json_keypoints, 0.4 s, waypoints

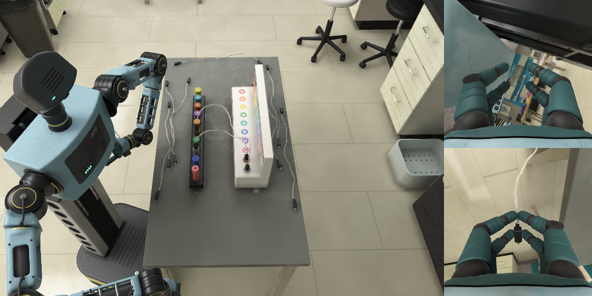R 486 -282 91, 10 7 -99, -15 99 5, 0, tips 19 -8 129, 19 7 129, -19 12 131, -19 -13 131. L 30 82 185, -36 -87 33, -34 -21 -92, 27, tips 18 22 132, 19 -22 131, -19 -22 131, -19 22 131. Base. Camera 728 -473 1306, -19 55 -82, 94 33 0
{"right": {"points": [474.0, -290.3, 209.9, 487.9, -292.0, 90.3, 485.0, -272.3, 91.3], "thumb": [18.6, -8.1, 128.9], "index": [18.6, 7.3, 129.2], "middle": [-18.6, 11.9, 130.6], "ring": [-18.6, -12.6, 130.9]}, "left": {"points": [73.0, 186.3, 145.7, 21.9, 76.7, 163.9, 37.9, 86.5, 207.1], "thumb": [18.4, 21.6, 131.5], "index": [18.6, -21.6, 131.2], "middle": [-18.6, -21.8, 131.1], "ring": [-18.6, 21.6, 131.4]}, "base": [0.0, 0.0, 0.000]}

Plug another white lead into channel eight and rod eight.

{"right": {"points": [475.9, -281.4, 210.2, 490.1, -283.0, 90.7, 487.2, -263.3, 91.7], "thumb": [18.6, 8.9, 119.9], "index": [18.6, -19.8, 112.1], "middle": [-18.6, -21.2, 110.6], "ring": [-18.6, 20.5, 110.8]}, "left": {"points": [86.9, 177.0, 145.5, 30.1, 69.6, 159.6, 41.9, 79.5, 203.9], "index": [18.6, -21.6, 131.1], "middle": [-18.6, -21.6, 131.1], "ring": [-18.6, 21.7, 131.4]}, "base": [0.0, -0.1, 0.000]}
